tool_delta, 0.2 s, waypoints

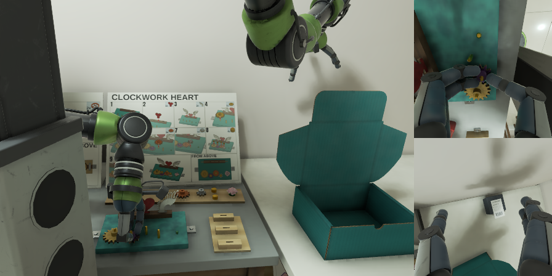R 356 115 1028, 34 81 48, 93 -37 -5, 126, tips 0 -75 146, 12 74 147, -12 74 147. L -157 442 572, 0 100 0, -3 0 -100, 9, tips 0 14 128, 12 -13 130, -12 -13 130. Base. Camera 463, 1 33 94, 100 -3 0

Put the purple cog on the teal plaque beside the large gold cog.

R500500500 L500500498500500500503t500502500i500498500m500498500 B500500500
